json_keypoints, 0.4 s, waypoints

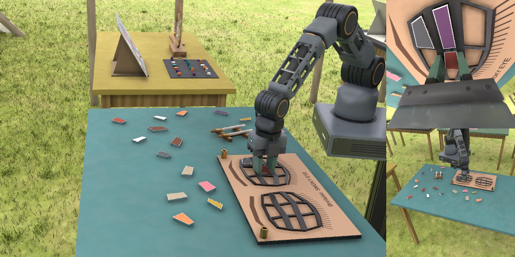R 404 397 831, 0 0 -100, -94 -34 0, 29. Base. Camera 558 1566 1441, 4 -92 -40, -100 -7 5
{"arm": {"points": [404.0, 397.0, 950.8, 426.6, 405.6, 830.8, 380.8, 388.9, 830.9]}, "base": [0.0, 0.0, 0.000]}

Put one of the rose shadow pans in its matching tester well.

{"arm": {"points": [404.3, 396.7, 952.3, 434.0, 407.8, 832.3, 374.1, 386.1, 832.4]}}
